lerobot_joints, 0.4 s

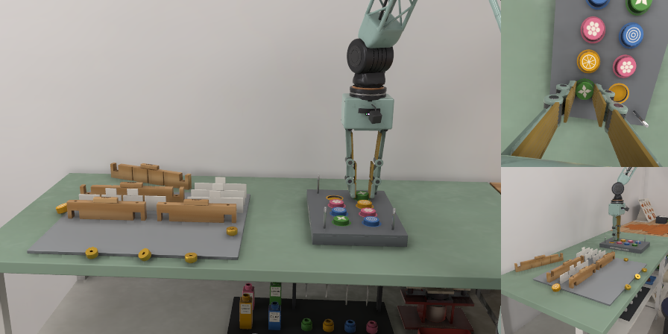R joints 26 28 121 0 31 27, 587 -274 61, -1 0 -100, 80 61 0, 34. Torso joints 22. Base. Camera -81 958 530, 62 -73 -29, -76 -65 0
{"j1.pos": 26.1, "j2.pos": 28.1, "j3.pos": 121.5, "j4.pos": -0.3, "j5.pos": 30.8, "j6.pos": 26.8, "grip.pos": 19, "t1.pos": 21.8, "forward.pos": 0.0, "left.pos": 0.0, "turn_left.pos": 0.0}

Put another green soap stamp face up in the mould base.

{"j1.pos": 26.1, "j2.pos": 28.6, "j3.pos": 121.7, "j4.pos": -0.3, "j5.pos": 30.0, "j6.pos": 26.9, "grip.pos": 14, "t1.pos": 21.8, "forward.pos": 0.0, "left.pos": 0.0, "turn_left.pos": 0.0}
